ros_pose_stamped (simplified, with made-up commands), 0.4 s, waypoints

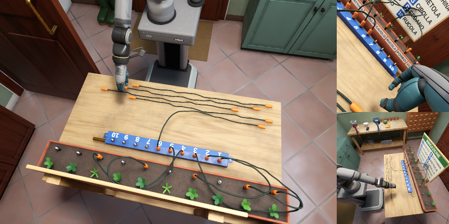R 513 -58 120, 4 -5 -100, 100 -1 4, 12, tips 13 22 105, 13 57 106, 6 37 62. Base. Camera 930 255 892, -40 -12 -91, -21 98 -4
pose: {position: {x: 0.5132, y: -0.0579, z: 0.1205}, orientation: {x: 0.712, y: 0.701, z: -0.002, w: 0.031}}
gripper: {position: 0.0122}
thumb: {thumb_x: 0.0132, thumb_y: 0.0219, thumb_z: 0.1047}
index: {index_x: 0.0130, index_y: 0.0568, index_z: 0.1058}
middle: {middle_x: 0.0056, middle_y: 0.0366, middle_z: 0.0620}
base: {forward: 0.0000, left: 0.0000, turn_left: 0.000}

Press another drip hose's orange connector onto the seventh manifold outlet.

pose: {position: {x: 0.4996, y: -0.0366, z: 0.0701}, orientation: {x: 0.684, y: 0.683, z: -0.178, w: 0.184}}
gripper: {position: 0.0124}
thumb: {thumb_x: 0.0133, thumb_y: 0.0222, thumb_z: 0.1047}
index: {index_x: 0.0130, index_y: 0.0567, index_z: 0.1058}
middle: {middle_x: 0.0056, middle_y: 0.0365, middle_z: 0.0620}
base: {forward: -0.0002, left: -0.0003, turn_left: 0.000}
